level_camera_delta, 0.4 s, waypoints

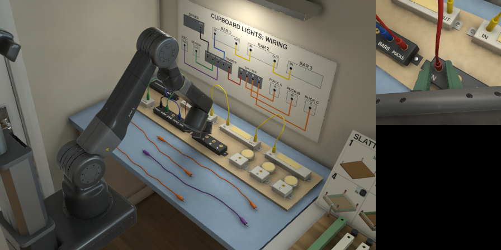R 66 1178 1480, 11 74 67, 99 0 -16, 24. Camera 1233, 1 61 79, 100 -1 0

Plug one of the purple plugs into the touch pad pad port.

R495476476500501500500
